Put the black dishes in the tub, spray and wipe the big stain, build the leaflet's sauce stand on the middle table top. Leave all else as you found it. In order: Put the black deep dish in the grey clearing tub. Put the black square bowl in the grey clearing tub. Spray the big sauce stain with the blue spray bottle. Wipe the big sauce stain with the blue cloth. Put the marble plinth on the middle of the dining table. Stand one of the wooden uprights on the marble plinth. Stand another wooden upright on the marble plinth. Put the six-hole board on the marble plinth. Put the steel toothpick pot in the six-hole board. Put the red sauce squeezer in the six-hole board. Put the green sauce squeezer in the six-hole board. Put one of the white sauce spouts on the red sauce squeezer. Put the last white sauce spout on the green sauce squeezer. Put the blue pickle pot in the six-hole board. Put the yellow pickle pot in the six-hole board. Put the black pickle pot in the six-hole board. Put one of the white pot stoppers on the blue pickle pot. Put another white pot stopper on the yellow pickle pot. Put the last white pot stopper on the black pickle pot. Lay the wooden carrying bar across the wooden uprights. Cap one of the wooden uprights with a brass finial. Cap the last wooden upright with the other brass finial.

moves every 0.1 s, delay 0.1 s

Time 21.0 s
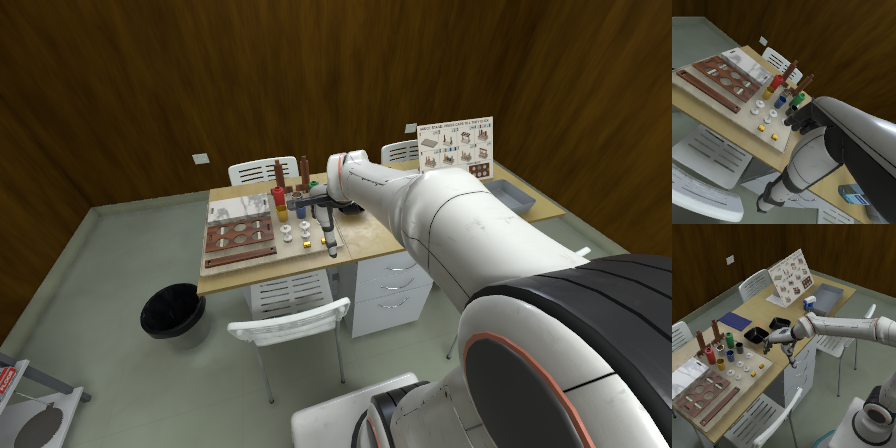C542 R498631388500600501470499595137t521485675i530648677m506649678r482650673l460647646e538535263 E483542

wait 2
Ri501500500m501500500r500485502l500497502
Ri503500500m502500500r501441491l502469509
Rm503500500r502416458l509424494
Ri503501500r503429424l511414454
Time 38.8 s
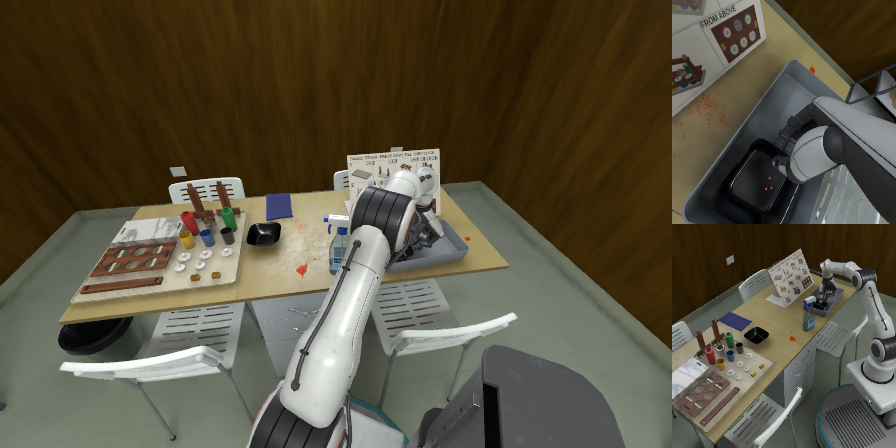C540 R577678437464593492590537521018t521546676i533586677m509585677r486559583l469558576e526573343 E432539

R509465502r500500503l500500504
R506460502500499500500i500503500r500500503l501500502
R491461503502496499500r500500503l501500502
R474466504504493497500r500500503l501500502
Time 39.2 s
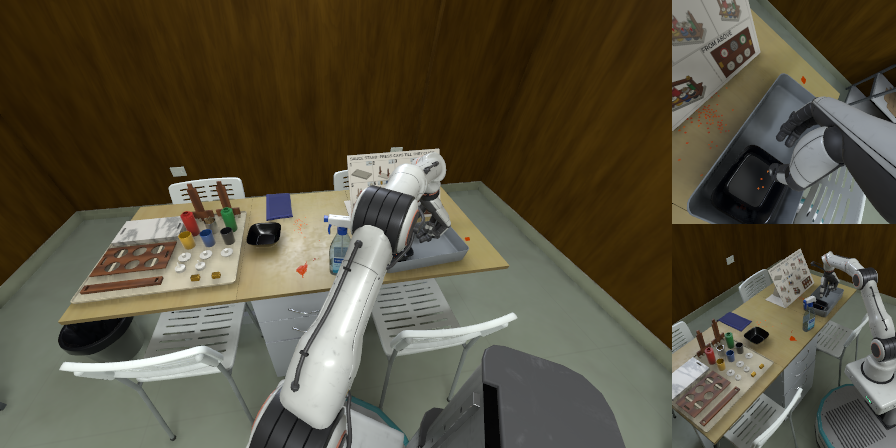C540 R580664438464593492590537521046t521533677i533600678m509600678r486558589l469557581e527572341 E432539

R458477504505490495500l500500502
R449487505506488494500r500499502
R445493506507487494500r500499502l501499501
R446494505508487495500l501499501
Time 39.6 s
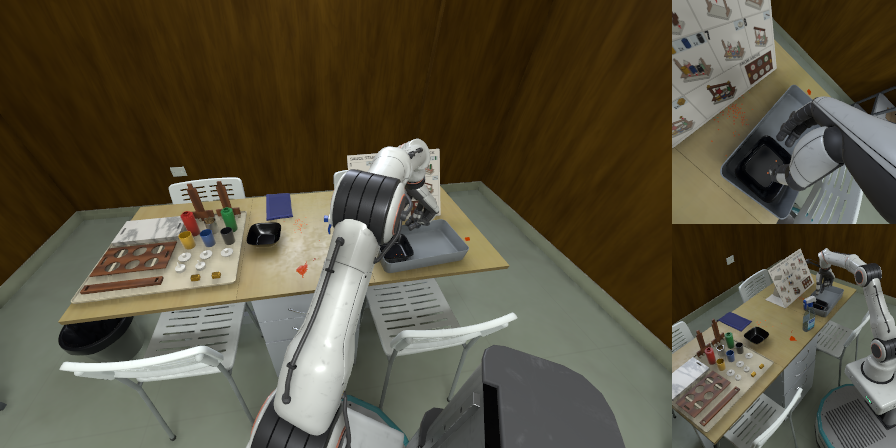C540 R565654440471596495588529537046t521533677i533600678m509600678r486558592l469556584e516559334 E432539

R445494504508487495500
R446494504507488495500
R445494504507488495500
R447495502507488495500
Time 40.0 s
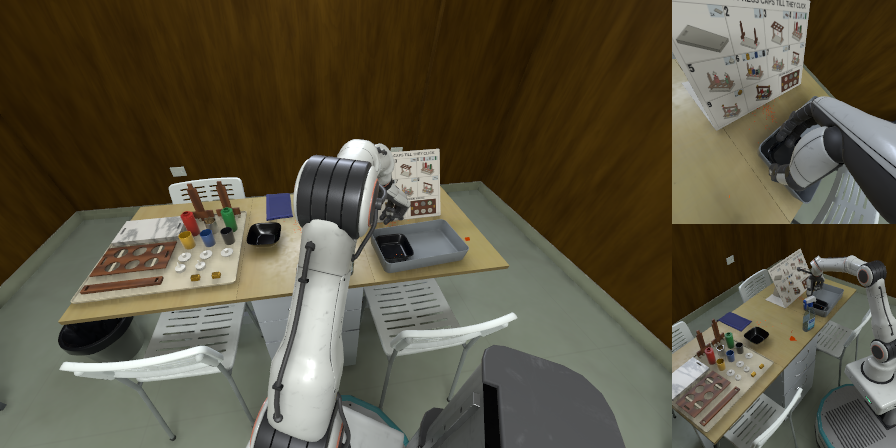C540 R541652443480598501581516556046t521533677i533600678m509600678r486557593l470555585e505550325 E432539

R447495501507487496500
R447496501507487496500
R446498500507488496500
R445499499508488496500
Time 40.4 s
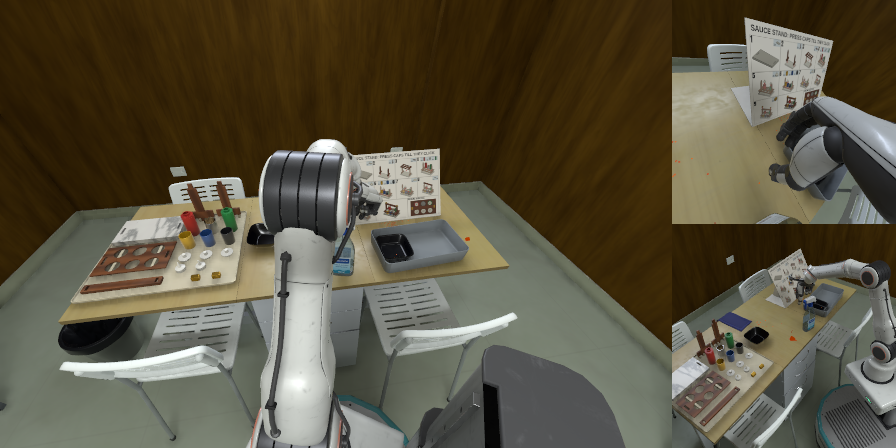C540 R518650444488599508569503572046t521533677i533600678m509600678r486557593l470555585e497545317 E432539

R447499498507487496500
R447500497507487495500
R447502495507487495500
R447504494507486496500
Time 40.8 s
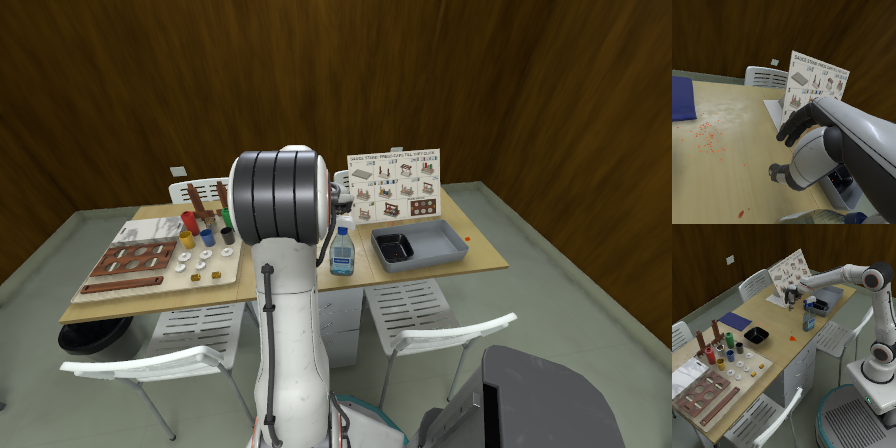C540 R495650444493598518554489583046t521533677i533600678m509600678r486557593l470555585e491542312 E432539

R450505493507487496500
R451507492507487496500
R454508492507487496500
R456508491507487496500
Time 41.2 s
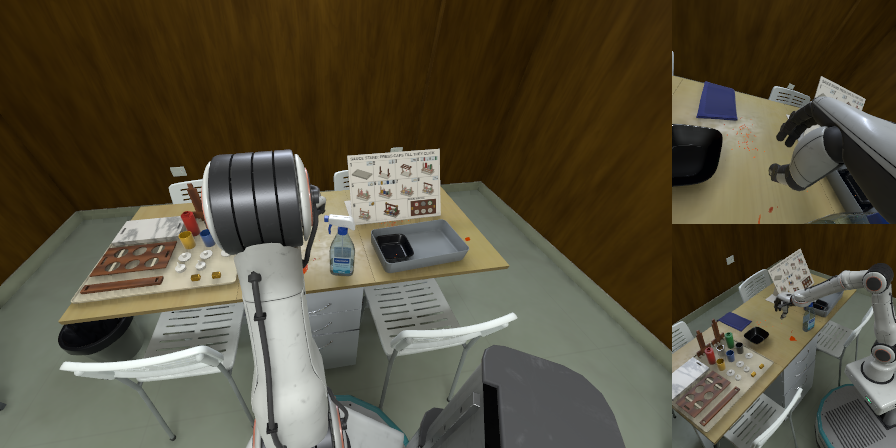C540 R473652442496596527535476591046t521533677i533600678m509600678r486557593l470555585e486541309 E432539

R455510490507487496500
R452512488507486496500
R453514487507486495500
R454514487508486495500
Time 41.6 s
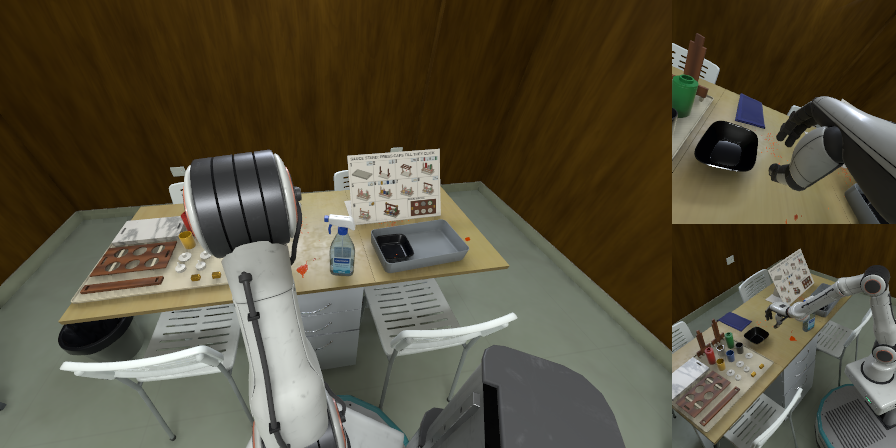C540 R452657438497593536514464592046t521533677i533600678m509600678r486557593l470555585e482542310 E432539

R461512488507487496500
R473509492505491498500
R485505495503494499500
R494501498
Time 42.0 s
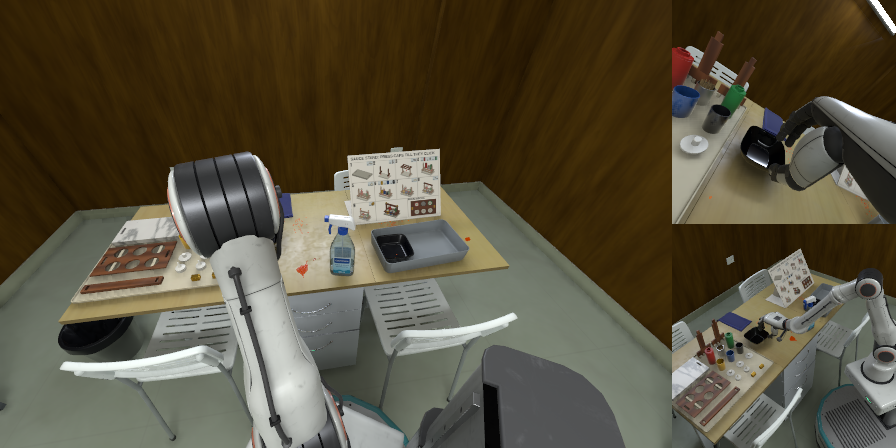C540 R435662433497589545494455589046t521533677i533600678m509600678r486557593l470555585e476544313 E432539

hold
hold
hold
R501499500
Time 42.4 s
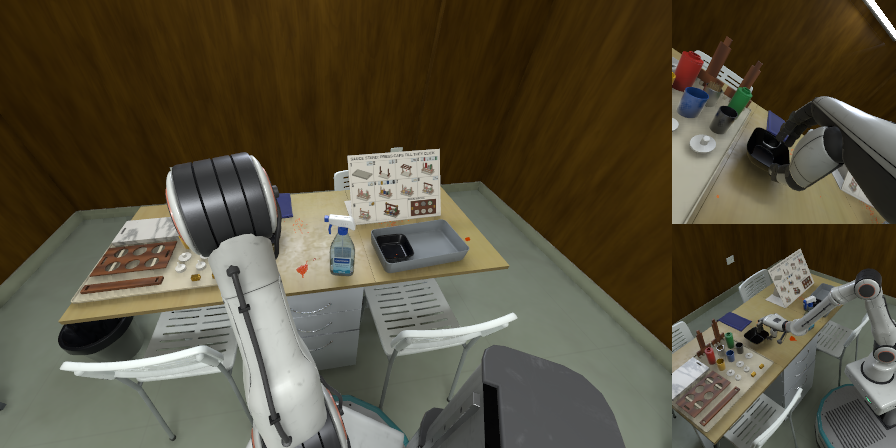C540 R434663433496589546492454589046t521533677i533600678m509600678r486557593l470555585e475544313 E432539

R501501500t500504500i500497500m500497500
R501511502500501500500t500506500i500495500m500495500
R501522505t500506500i500495500m500495500
R500528507t500505500i500495500m500495500
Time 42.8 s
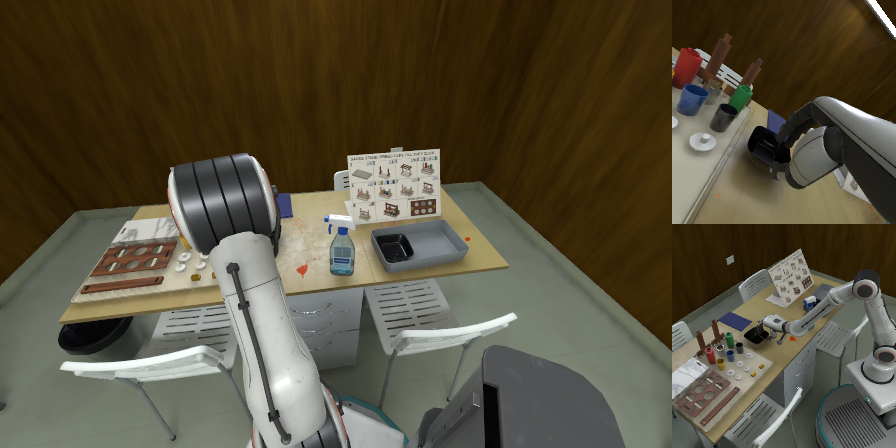C540 R434666434496589545493454589038t521537677i533597678m509596678r486557593l470555585e475545315 E432539

R500527508500501500500t500505500i500495500m500495500
R500524508t500505500i500495500m500495500
R500518508t500505500i500495500m500495500
R501510504t500505500i500495500m500495500
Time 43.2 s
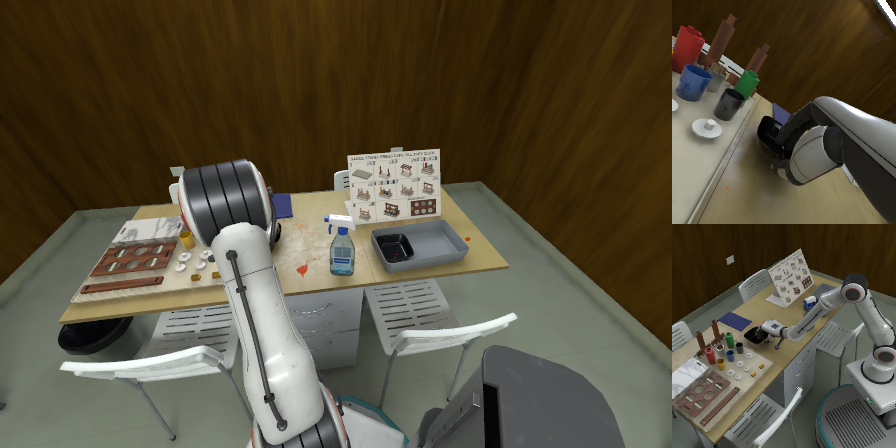C540 R434678438497589545494455589026t521543677i533591678m509590678r486557593l470555585e470552324 E432539

Rt500505500i500495500m500495500
Rt500505500i500495500m500495500
R500498499t500505500i500495500m500495500
Rt500505500i500495500m500495500
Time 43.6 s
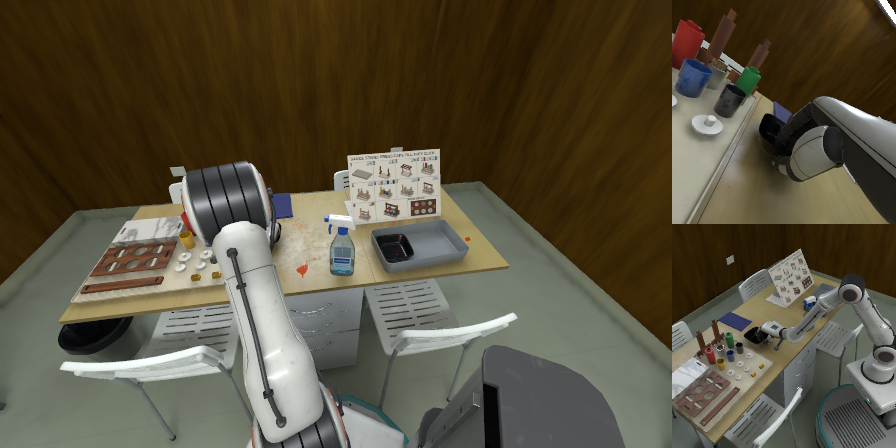C540 R434679439497589545494455589014t522549677i533584678m509584678r486557593l470555585e470553326 E432539

Rt500505500i500494500m500495500
Rt500505500i500494500m500495500
Rt500506500i500494500m500495500
Rt500506500i500495500m500495500
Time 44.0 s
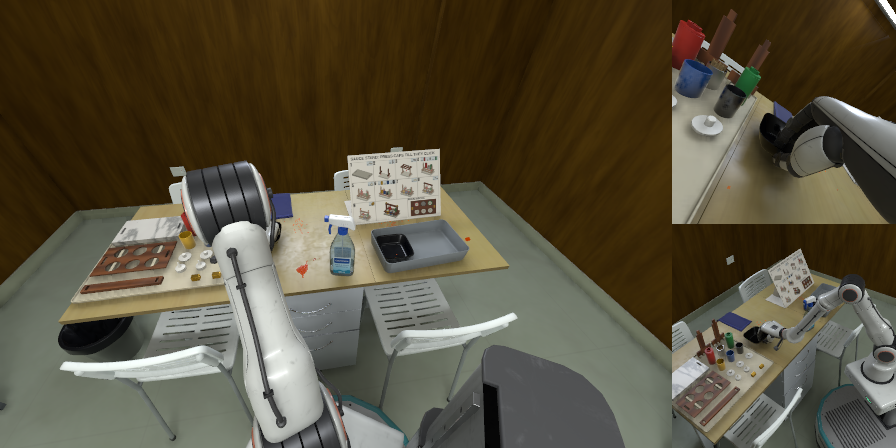C540 R434679439497589545494455589002t522555677i534578678m509578678r486557593l470555585e470553326 E432539

Rt501511496i499495498m500495497r500500499l500500498
Rt502522491i497490495m499491494r500500496l501500496
Rt503531486i496486493m499487492l501501496
Rr500500496l501501496
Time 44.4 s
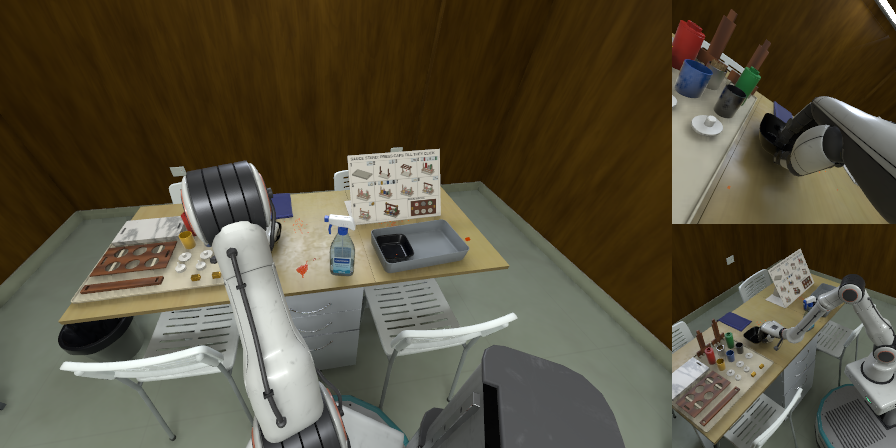C540 R434679439497589545494455589000t522557677i533576678m508576678r486557591l470555582e470553326 E432539

Ri497485494m499486493r500500496l501501496
Rr500501496
Rr500501496l500501497
R501499499r500501496l500501497
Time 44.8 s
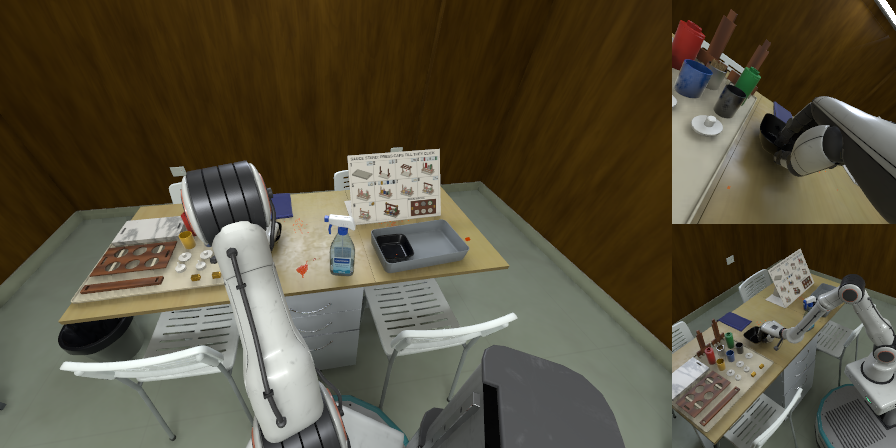C540 R434679439497589545494454589000t522558676i533576678m508576677r486558586l470557577e470553326 E432539

R502499499
Rr500501496l500501497
hold
hold
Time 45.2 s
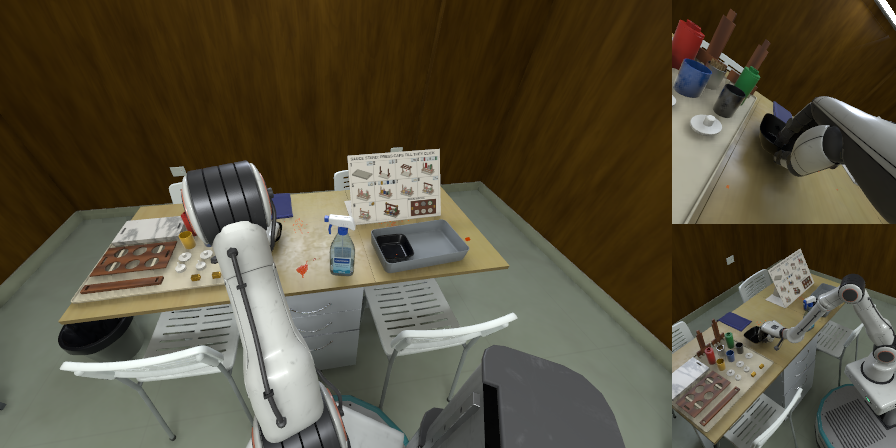C540 R434679439497589545494454589000t522558676i534576678m508576677r486559582l469558574e470553326 E432539

R500486499r499502498l500501499
R502473500
R511466502500504500500
R522466503500508500500
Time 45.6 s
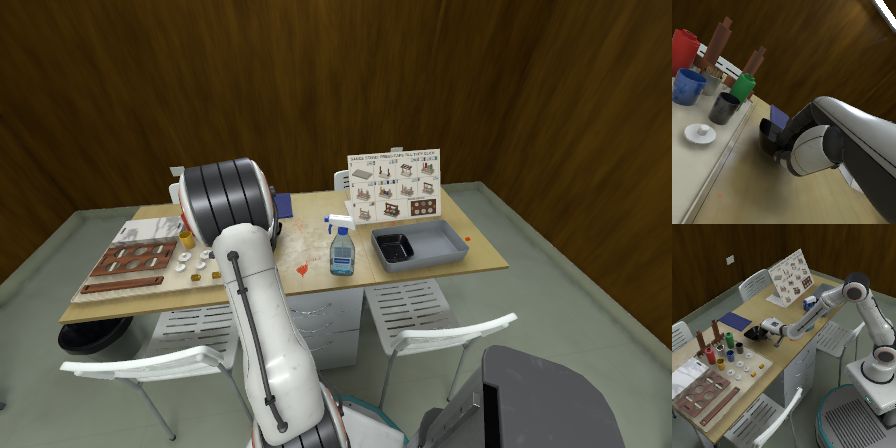C540 R435672439497589546494454589000t522558676i534576678m508576678r486560580l469559572e472551323 E432539

R532469505500511501500
R540473507499514501500
R544477507499515500500
R545477507500516499500
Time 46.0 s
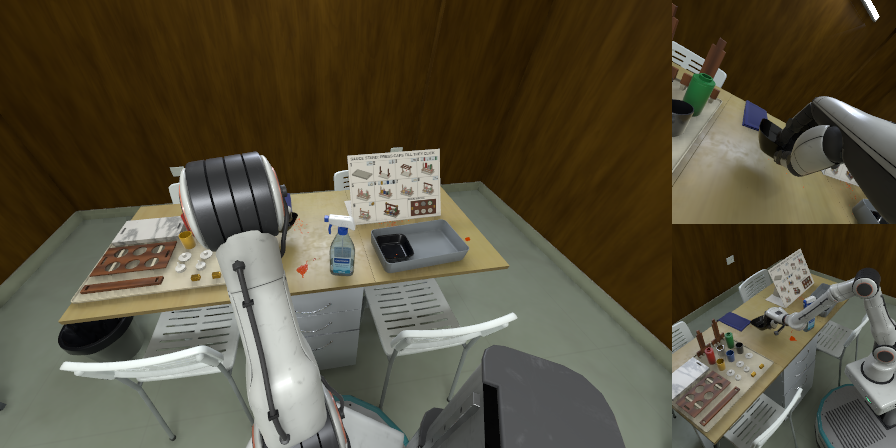C540 R450660442504589544511455589000t522558676i534576678m508576678r486560580l469559572e477545315 E432539

R546480506500516499500
R547481505499515500500
R548483504499515500500i496484493r500501499
R549484503500515499500
